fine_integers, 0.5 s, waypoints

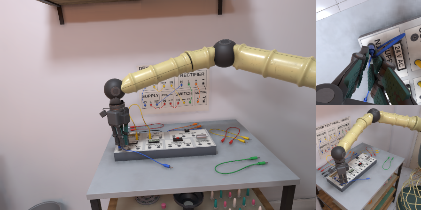R 851 140 92, -2 0 -100, 16 -99 0, 10. Camera 176 597 499, 66 -68 -30, -73 -68 -6
85134,14006,9205,-31278,-2511,236,1029

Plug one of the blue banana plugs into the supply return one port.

85154,14123,8147,-31331,-2501,1535,0
